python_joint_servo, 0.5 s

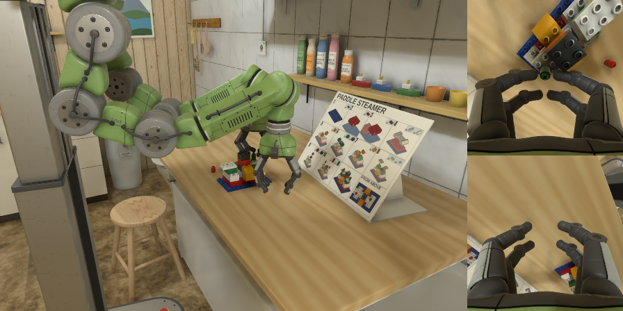R joints 7 -23 78 58 120 148 -38, 467 -242 956, 0 0 -100, -88 48 0, 40, tips 18 -28 146, 18 28 146, -18 27 146, -18 -27 146. L joints -23 8 34 75 108 161 93, 503 24 941, 1 0 -100, -79 61 -1, 21, tips 18 18 130, 18 -18 130, -18 -11 130, -18 11 130. Torso joints 760. Base. Camera 132 -988 1360, 26 89 -36, 96 -29 -2
right.servo_j([0.115, -0.407, 1.358, 1.016, 2.097, 2.580, -0.666])
right.gripper.move(0.040)
right.move_thumb(0.018, -0.028, 0.146)
right.move_index(0.018, 0.028, 0.146)
right.move_middle(-0.018, 0.027, 0.146)
right.move_ring(-0.018, -0.027, 0.146)
left.servo_j([-0.395, 0.147, 0.600, 1.314, 1.888, 2.807, 1.628])
left.gripper.move(0.021)
left.move_thumb(0.018, 0.018, 0.130)
left.move_index(0.018, -0.018, 0.130)
left.move_middle(-0.018, -0.011, 0.130)
left.move_ring(-0.018, 0.011, 0.130)
torso.move(0.760)
base.move(0.000, 0.000, 0.000)

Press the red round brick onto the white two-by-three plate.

right.move_middle(-0.018, 0.028, 0.147)
left.servo_j([-0.350, -0.332, 1.311, 1.082, 1.861, 2.842, 1.059])
left.gripper.move(0.026)
left.move_thumb(0.018, 0.021, 0.131)
left.move_index(0.018, -0.021, 0.131)
left.move_middle(-0.018, -0.021, 0.130)
left.move_ring(-0.018, 0.021, 0.130)
